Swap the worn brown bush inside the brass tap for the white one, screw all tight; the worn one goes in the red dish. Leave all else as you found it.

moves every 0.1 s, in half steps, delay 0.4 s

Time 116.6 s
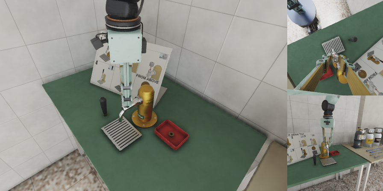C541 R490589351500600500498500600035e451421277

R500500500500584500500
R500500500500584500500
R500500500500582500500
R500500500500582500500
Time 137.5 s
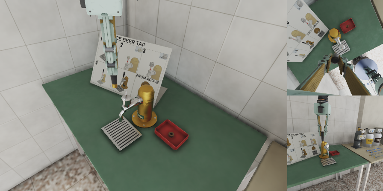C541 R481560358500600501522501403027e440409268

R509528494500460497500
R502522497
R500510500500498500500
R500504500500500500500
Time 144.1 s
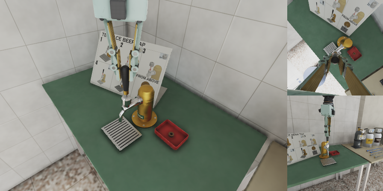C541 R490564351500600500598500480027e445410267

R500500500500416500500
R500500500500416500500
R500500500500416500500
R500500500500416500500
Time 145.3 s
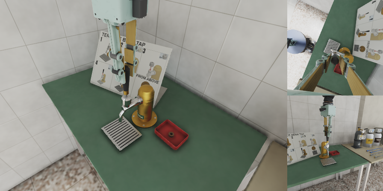C541 R490564352500600500540500592037e445410267

R500500500500418500500
R500500500500416500500
R500500500500416500500
R500500500500416500500
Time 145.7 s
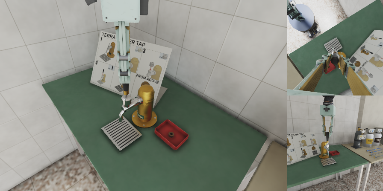C541 R490564351500600500481500598037e445410267

R500500500500418500500
R500500500498418499500
R500500500500418500500
R499500502500416500500
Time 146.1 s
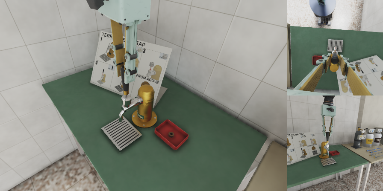C541 R490564352500600500428499569037e445410267

R501500498500418500500
R500500500500418500500
R500500500500418500500
R500500500500416500500
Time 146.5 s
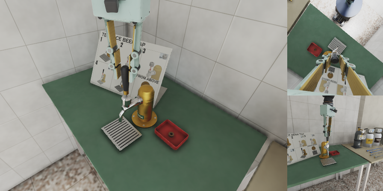C541 R490564351500600500401500516037e445410267

R500500500500416500500
R500500500500416500500
R500500500500418500500
R500500500501418498500
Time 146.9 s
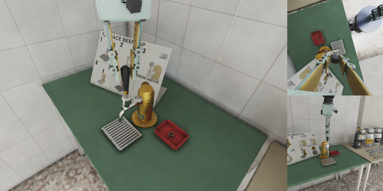C541 R490564351500600500409500458037e445410267

R500500500500418500500
R500500500500416500500
R502500501500416500500
R500500500500418500500
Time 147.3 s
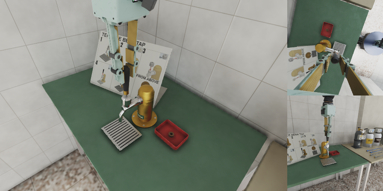C541 R490564351500600500449500414037e445410267

R500498500500418500500
R500500500500418500500
R500500500500418500500
R500500500500416500500
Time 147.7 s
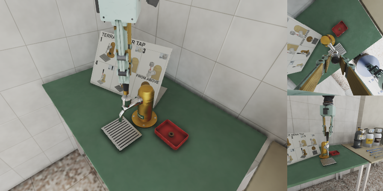C541 R490564351500600500507500400037e445410267

R500500500500424500487
R500500500500454500500
hold
hold
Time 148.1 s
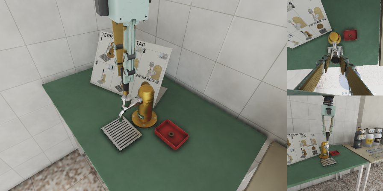C541 R490564352500600500562500422037e445410267

hold
hold
hold
R499500502500534500500
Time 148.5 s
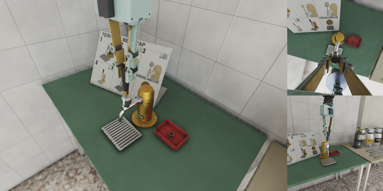C541 R490564351500600500577500436028e445410267

R499500502500568500500
R499500502502584501500
R499500502502584501500
R499500502500584500500
R499500502500586500500
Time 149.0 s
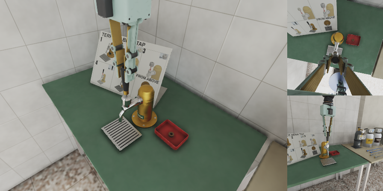C541 R490564351500600500561500420028e445410267

R499500502500586500500
R499500502500584500500
R499500502500584500500
R499500502500586500500
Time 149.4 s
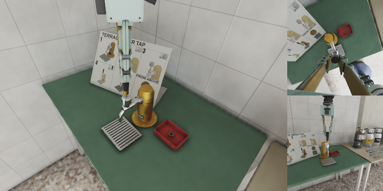C541 R490564351500600500505500400028e445410267

R499500502500586500500
R499500502500584500500
R499500502500584500500
R499500502500584500500
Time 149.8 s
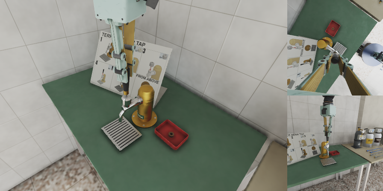C541 R490564351500600500447500415028e445410267

R499500502500584500500
R499500502500586500500
R499500502500586500500
R499500502500584500500
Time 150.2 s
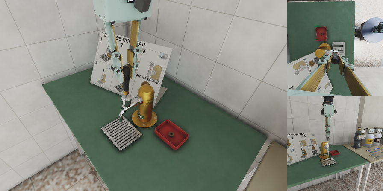C541 R490564351500600500409500460028e445410267

R499500502500584500500
R499500502500584500500
R499500502500586500500
R499500502500586500500
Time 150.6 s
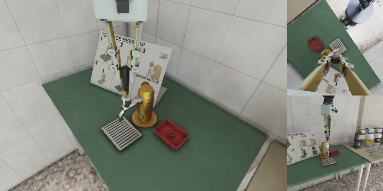C541 R490564351500600500402500519028e445410267

R499500502500584500500
R499500502500584500500
R499500502500584500500
R499500502500584500500
